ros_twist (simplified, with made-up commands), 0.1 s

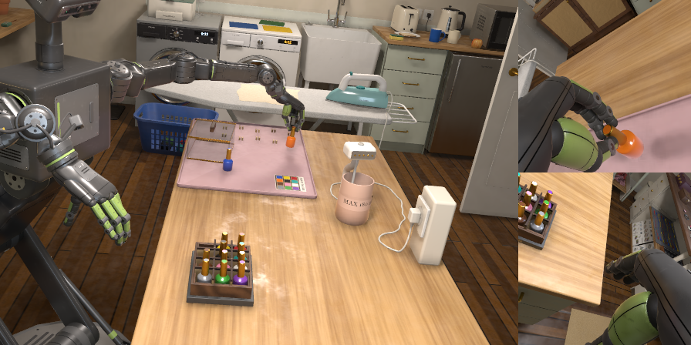R 386 -311 1058, 1 0 -100, 99 15 1, 96, tips 15 -12 123, 21 106 124, 4 106 125, -13 107 122, -28 104 102. L 423 778 945, 7 4 -100, -79 -61 -8, 4, tips 15 -37 123, 24 -60 125, 6 -53 123, -10 -40 59, -21 -40 53. Base. Camera 969 -1081 1626, -30 86 -41, 92 38 11

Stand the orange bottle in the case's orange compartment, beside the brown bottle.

right_twist: {linear: {x: 0.000, y: 0.000, z: 0.000}, angular: {x: 0.00, y: 0.00, z: 0.00}}
right_gripper: {position: 0.096}
right_thumb: {thumb_x: 0.000, thumb_y: 0.000, thumb_z: 0.000}
right_index: {index_x: 0.000, index_y: 0.000, index_z: 0.000}
right_middle: {middle_x: 0.000, middle_y: 0.000, middle_z: 0.000}
right_ring: {ring_x: 0.000, ring_y: 0.000, ring_z: 0.000}
right_little: {little_x: 0.000, little_y: 0.000, little_z: 0.000}
left_twist: {linear: {x: 0.000, y: 0.000, z: 0.000}, angular: {x: 0.00, y: 0.00, z: 0.00}}
left_gripper: {position: 0.000}
left_thumb: {thumb_x: 0.000, thumb_y: 0.000, thumb_z: 0.000}
left_index: {index_x: 0.000, index_y: 0.000, index_z: 0.000}
left_middle: {middle_x: 0.000, middle_y: 0.000, middle_z: 0.000}
left_ring: {ring_x: 0.000, ring_y: 0.000, ring_z: 0.000}
left_little: {little_x: 0.000, little_y: 0.000, little_z: 0.000}
cmd_vel: {linear: {x: 0.000, y: 0.000}, angular: {z: 0.00}}
